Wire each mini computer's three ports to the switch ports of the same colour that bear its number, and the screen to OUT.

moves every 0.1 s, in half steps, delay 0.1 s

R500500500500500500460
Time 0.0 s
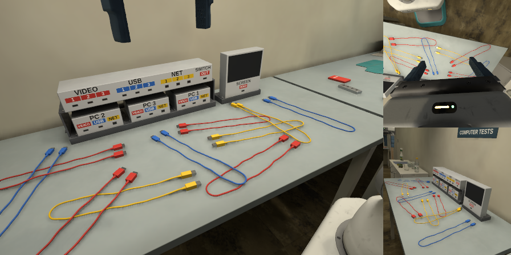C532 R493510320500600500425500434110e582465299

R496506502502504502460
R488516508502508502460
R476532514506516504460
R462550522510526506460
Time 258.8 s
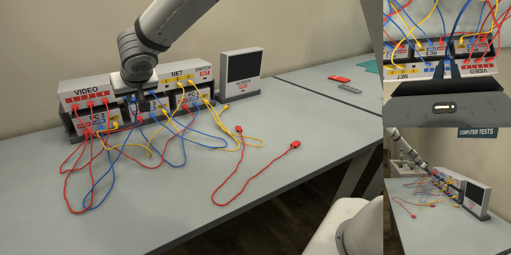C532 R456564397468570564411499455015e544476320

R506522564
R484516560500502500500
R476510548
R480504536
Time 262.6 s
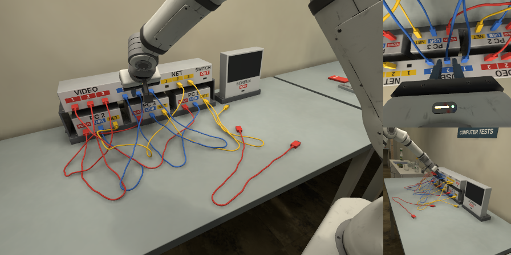C532 R452568419469570564410499457027e537484333

R502492492
R510482480
R518470464
R526460450
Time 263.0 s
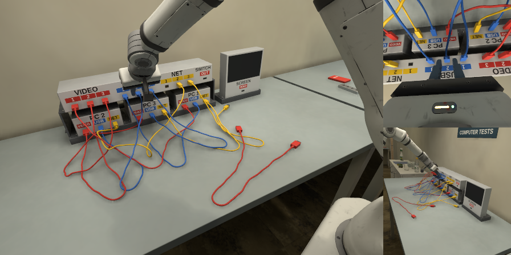C532 R454566416469570564410499456027e538482331

R540458448500502498500
R560470458498506498500
R580490472494510496500
R598514484492514496500
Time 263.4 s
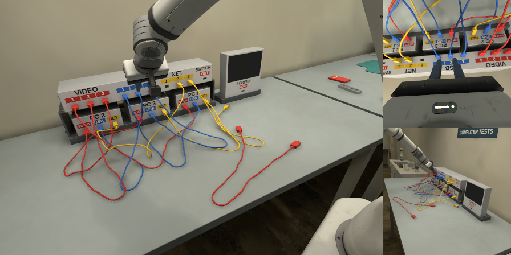C532 R463559407471571564409500459027e547476324

R606528489492516496500
R610534491492518496500
R610532491490518496500
R610532491490518496500
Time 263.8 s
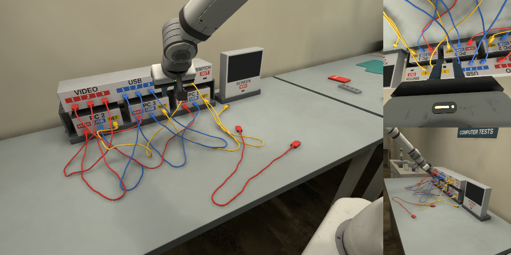C532 R484564404480575563405500469027e556471320

R608532493492518498500
R608534493492516498500
R608534491490516498500
R608534491490518496500
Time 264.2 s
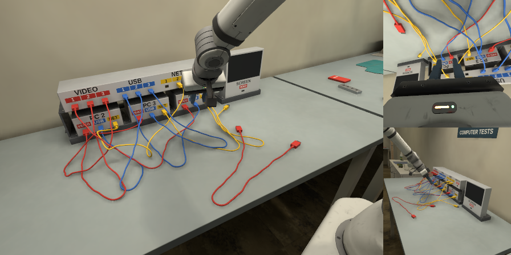C532 R506571402487579560402499480027e565468317

R608534491490518496500
R608534491492516498500
R602538493492516498500
R588546496492514498500
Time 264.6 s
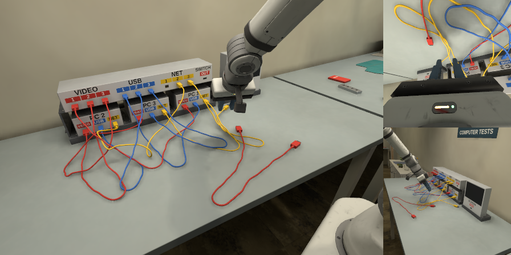C532 R528578400495583556400499491027e572467314

R562550502494510498500
R534546504498506500500
R512534502
R502518502
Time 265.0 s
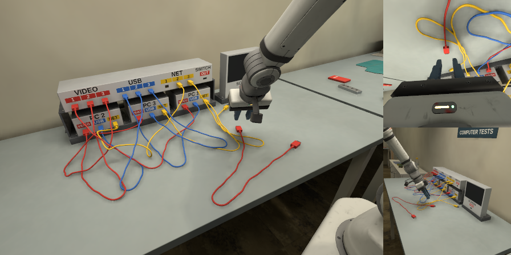C532 R539587400499585553400500498027e572467317

hold
hold
hold
R498510508
R498522516
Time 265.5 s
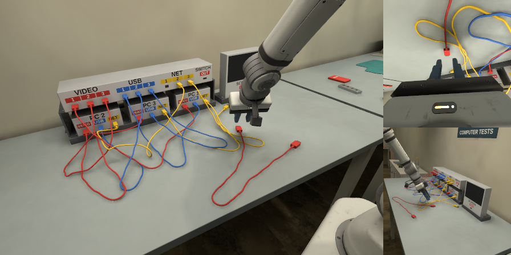C532 R539589400499585553400500498027e571468319

R498536524498500500500
R500540526
R500540520
R500536512
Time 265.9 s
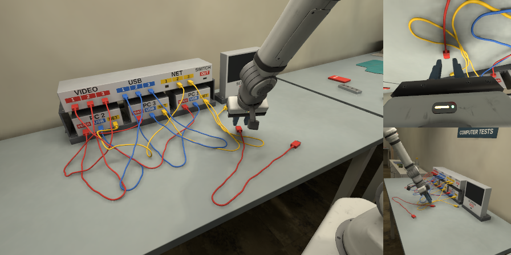C532 R538595404499585553400500498027e567470327

R500530504
R500524502
R500516500
hold
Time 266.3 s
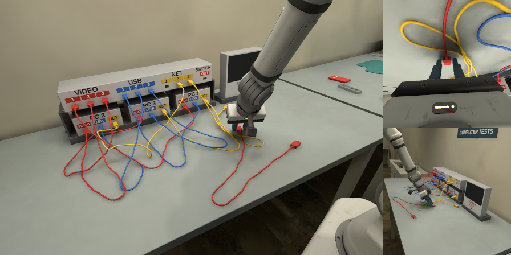C532 R539601406499585553400500498027e564473333

hold
hold
R500500500500500500473
hold
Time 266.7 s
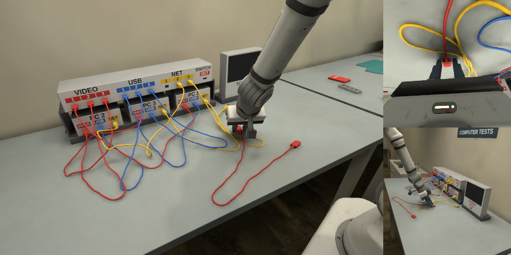C532 R539602406499585553400500498027e564473333

hold
hold
hold
hold
R500484500
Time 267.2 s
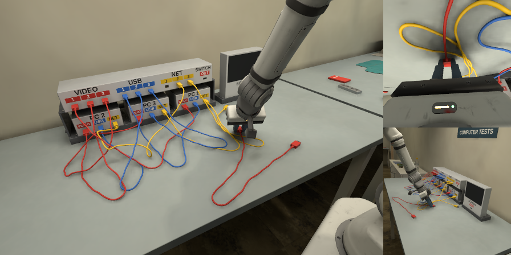C532 R539602406499585553400500498018e564473333

R500466502
R500444508500498500500
R502432518
R502422532500496500500
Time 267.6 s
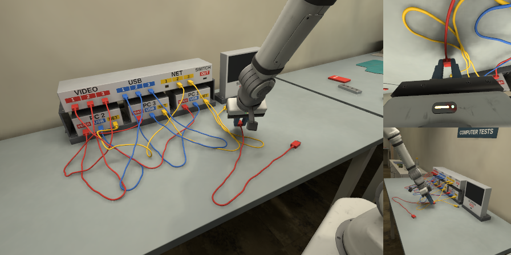C532 R539595407499585553400500497018e566471329

R504418544500494500500
R506416554502492500500
R510418562502490500500
R518428572502486500500
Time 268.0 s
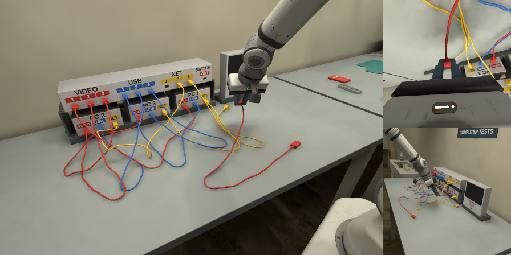C532 R540578416496585553400500493018e572468322

R530442580500482500500
R542462586502478500500
R552480588502476500500
R562500586504474500500
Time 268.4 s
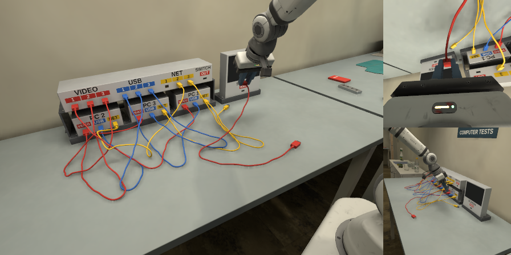C532 R546568432489584553402499480018e575469325

R566518578502474500500
R568540558502476500500
R564560538502478500500
R552576522502482500500
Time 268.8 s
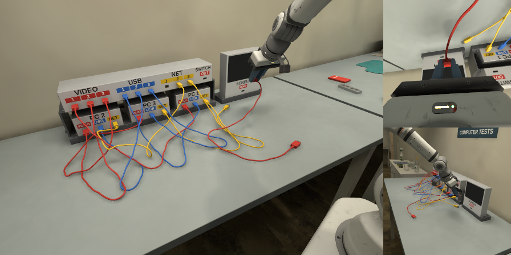C532 R560573446480584551407499464018e579473337

R534580520502488498500
R510572530502494498500
R492558540
R480542546500498500500
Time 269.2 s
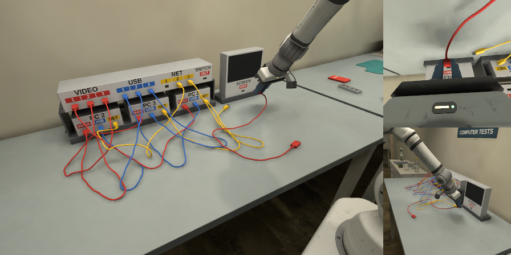C532 R565588452477583550409500458018e582479349

R476528548
R478514542
R482506532
R490500518
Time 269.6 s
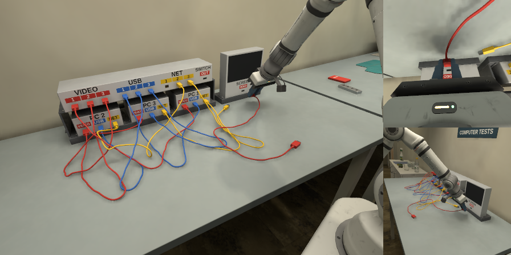C532 R561593461476584550410500457018e580485359

R496498508
hold
R500500500
hold
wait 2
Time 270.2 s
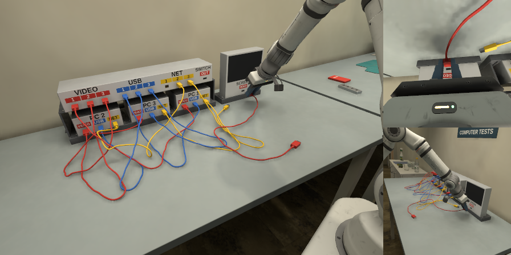C532 R560593462476583550410500457018e580486361

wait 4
R494500508
R490500518
R488500522
R490498522
R490498518502500502500
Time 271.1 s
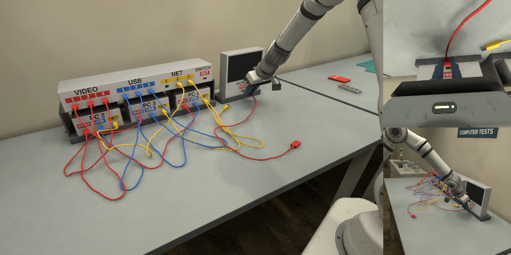C532 R559593465476584550410500457018e579488363

R490500518504500502500
R490504520506500502500
R488504524506500502500
R486504526506500502500
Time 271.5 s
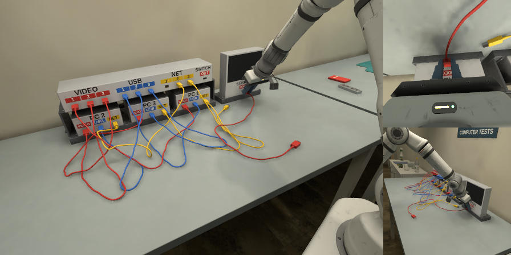C532 R558593468475583551410500457018e578489364

R488506526506500502500
R486506526506500502500
R488506526
R490504520502500500500
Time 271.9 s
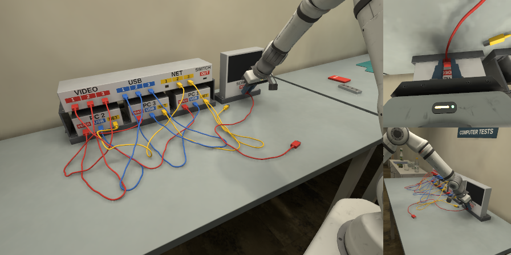C532 R557593469475582552410500457018e578490365

R494502514500500500500
R498500506498500498500
R500500500498500498500
R502500498
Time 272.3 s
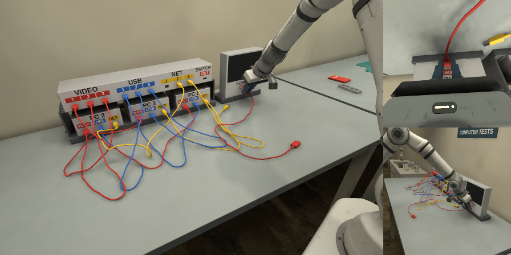C532 R557593469475583550410500457018e578490365

hold
hold
R502500498500500500510
hold
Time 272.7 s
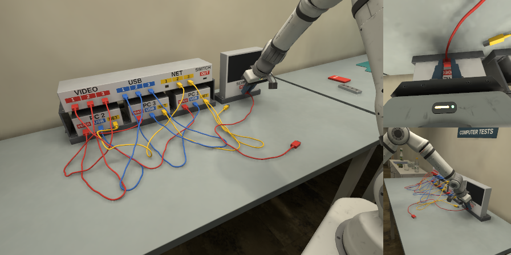C532 R557593469476583550410500457018e578490364

hold
hold
R500496498
R504486490
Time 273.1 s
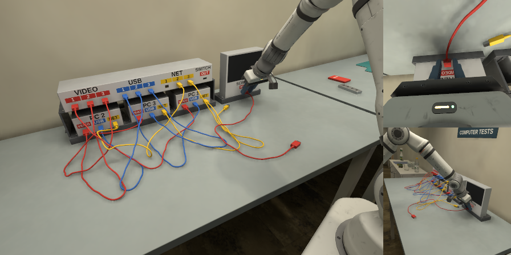C532 R557593468476583550410500457028e578490364

R510472478498500500500
R516456462496502498500
R518446450490506496500
R508446452480510492500
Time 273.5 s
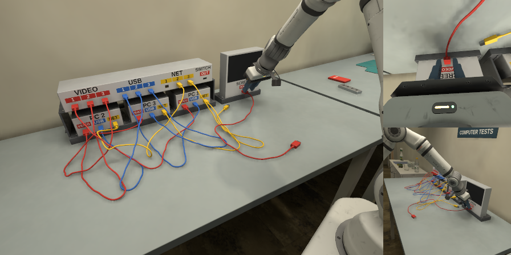C532 R559588464476584549410500457028e579486360

R500454460472514488500
R488470472468520486500
R484480476468524486500
R476488474472528490500
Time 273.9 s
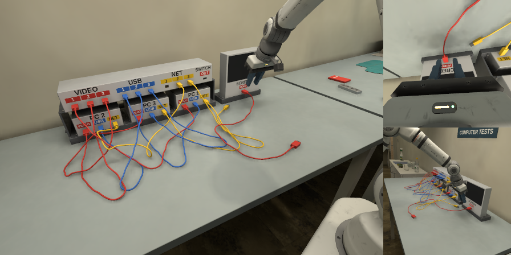C532 R559579456486592536406499466028e577481353

R470490472478534494500
R464492468486538498500
R462494466492540498500
R462498464496540500500
